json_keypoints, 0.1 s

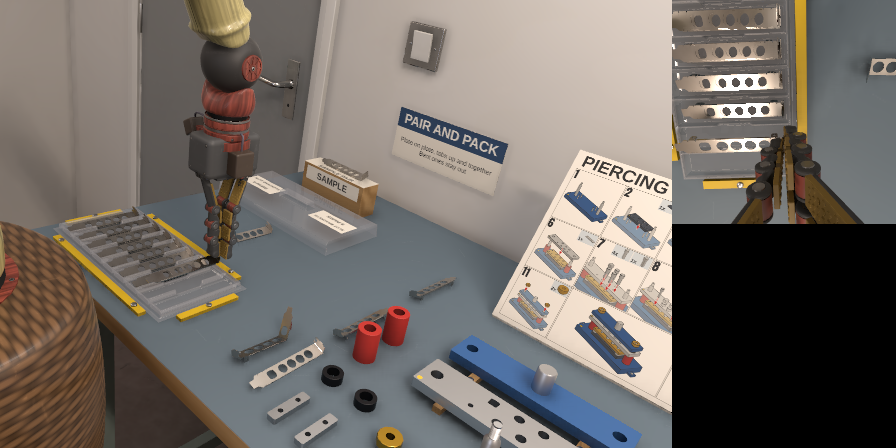R 422 30 57, 0 0 -100, 100 2 0, 0. Base. Camera -69 -593 485, 70 57 -42, 68 -72 16
{"arm": {"points": [422.9, 30.7, 177.2, 412.2, 30.0, 57.3, 432.5, 30.3, 57.2]}, "base": [0.0, 0.0, 0.000]}

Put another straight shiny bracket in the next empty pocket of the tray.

{"arm": {"points": [421.9, 30.6, 174.5, 412.0, 29.8, 54.5, 432.0, 30.1, 54.5]}, "base": [0.1, 0.1, 0.000]}
